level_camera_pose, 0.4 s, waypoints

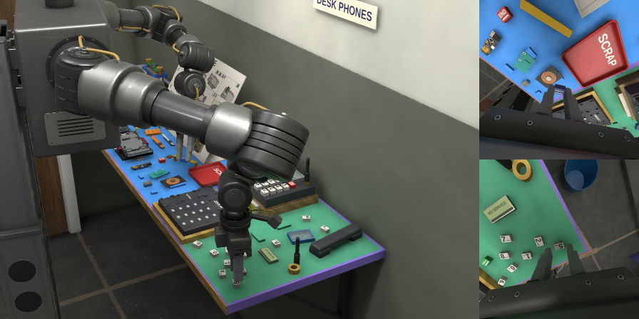R -10 839 1104, 1 100 0, 19 0 -98, 28. L -164 798 1591, -10 96 -26, 93 0 -35, 19. Base. Camera 881, 0 45 89, 100 0 0
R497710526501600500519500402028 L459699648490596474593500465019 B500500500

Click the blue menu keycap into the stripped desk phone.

R497710526500600500519500402028 L471699615477596484559501419000
